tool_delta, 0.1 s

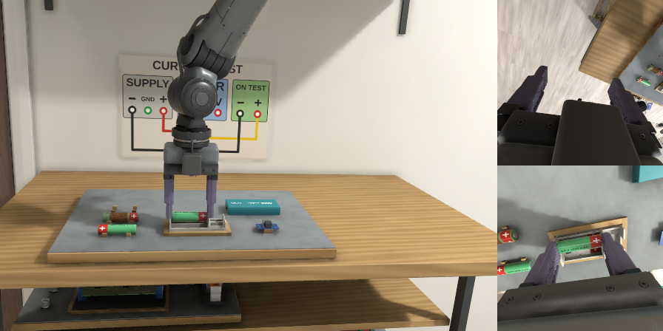R -92 287 802, 0 100 1, 99 -1 15, 64. L -521 65 735, 0 100 0, 91 0 41, 94. Base. Camera 1145, 1 24 97, 100 -6 0

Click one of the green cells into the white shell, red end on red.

R500500500500500499510 B500500500
